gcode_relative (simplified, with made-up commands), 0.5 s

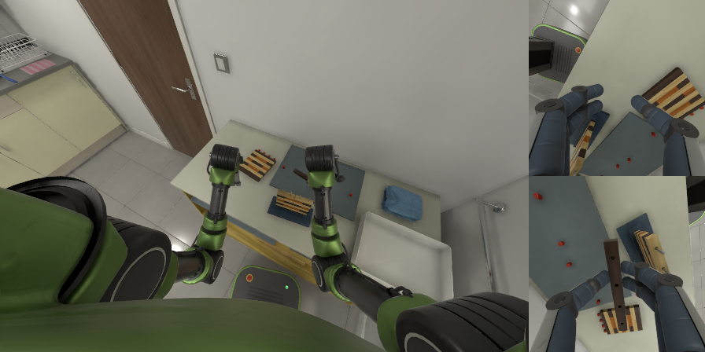R 508 -112 215, 0 -1 -100, -86 51 0, 12, tips 0 -16 146, 12 12 147, -12 13 147. L 480 221 190, 0 0 -100, 97 26 0, 35, tips 0 27 145, 12 -25 146, -12 -25 147. Base. Camera 102 15 835, 53 11 -84, 21 -98 0

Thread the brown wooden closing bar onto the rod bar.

T1 G91 G1 X-35.4 Y27.7 Z3.1 A0.0 B-0.2 C15.4 S0.0
T2 G91 G1 X0.0 Y0.0 Z0.0 A0.0 B0.0 C0.0 S35.2
